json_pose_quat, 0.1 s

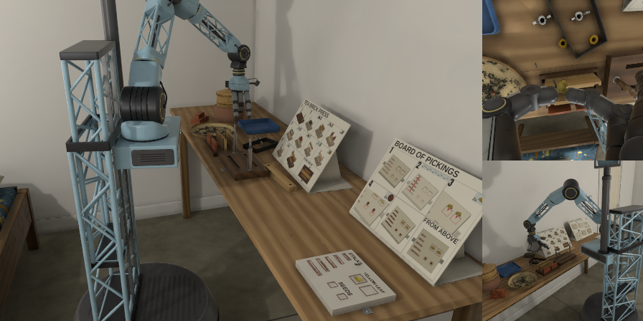R 442 538 949, 0 -10 -99, 7 -99 10, 8, tips 0 -18 157, 30 111 168, 0 13 160, -30 111 168. Base. Camera 249 -1472 1520, 9 92 -38, 100 -10 1
{"arm": {"position": [0.442, 0.538, 0.949], "rotation": [0.050, 0.998, 0.033, -0.003], "gripper": 0.008, "thumb": [0.000, -0.018, 0.157], "index": [0.030, 0.111, 0.168], "middle": [0.000, 0.013, 0.160], "ring": [-0.030, 0.111, 0.168]}, "base": [0.000, 0.000, 0.000]}

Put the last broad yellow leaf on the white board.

{"arm": {"position": [0.456, 0.473, 0.963], "rotation": [0.056, 0.995, 0.080, 0.001], "gripper": 0.000, "thumb": [0.000, -0.017, 0.157], "index": [0.030, 0.109, 0.169], "middle": [0.000, 0.010, 0.159], "ring": [-0.030, 0.110, 0.168]}}
